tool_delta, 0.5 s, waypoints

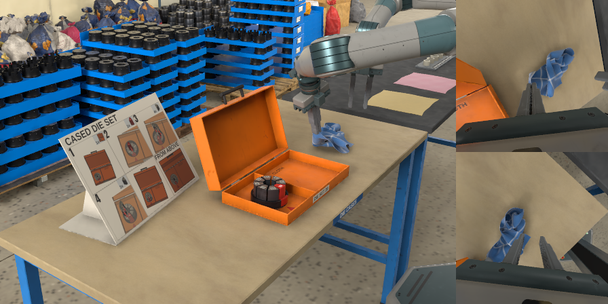R 463 650 1897, -4 100 1, 99 4 -11, 41. L 302 702 1784, 21 94 27, 73 -34 60, 2. Base. Camera 1589, 0 40 92, 100 0 0

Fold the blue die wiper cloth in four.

R460491548501500500500 L500496499500500500498 B500500500
